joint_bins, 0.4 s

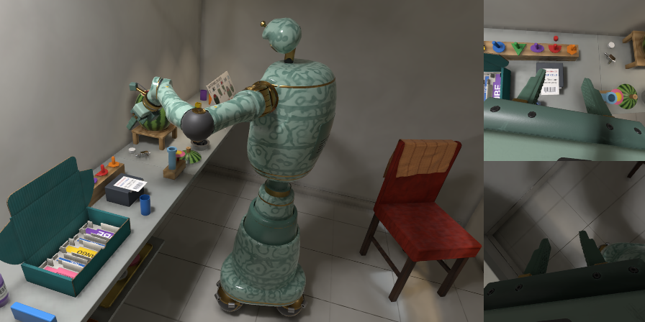R joints 45 60 -75 120 96 -135 35, 303 -374 105, -12 -50 -86, -97 25 -1, 48. L joints 75 93 -67 125 88 -73 -117, 451 434 351, 61 4 -79, 7 -100 0, 60. Torso joints 380. Base. Camera -450 1233 888, 41 -76 -50, -85 -52 10

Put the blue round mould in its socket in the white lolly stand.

128 128 127 129 129 127 130 112 128 130 128 129 128 129 127 139 128 121 131 133
